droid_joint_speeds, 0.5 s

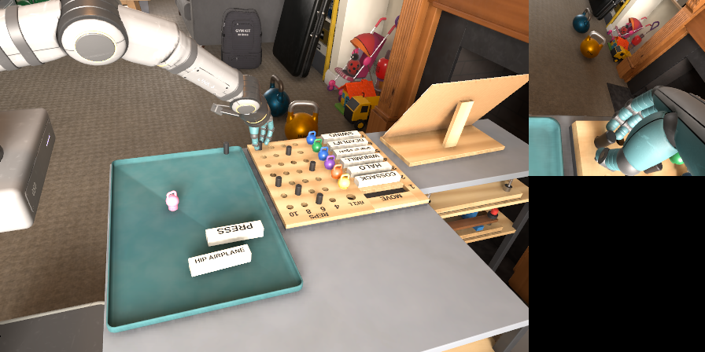R joints 6 72 27 62 14 21 -60, 634 172 38, 1 6 -100, 71 70 5, 21, tips 12 23 104, 18 56 105, 3 56 106. Torso joints 516. Base. Camera 383 -619 548, 26 76 -60, 96 -29 5

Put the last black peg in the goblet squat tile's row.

[0.02, -0.57, -0.02, 0.74, 0.03, -0.23, 0.16, 0.70, 0.000, -0.004, 0.002, 0.000, 0.004, 0.002, 0.000, 0.002, 0.000, 0.000, 0.000, 0.000, 0.000]
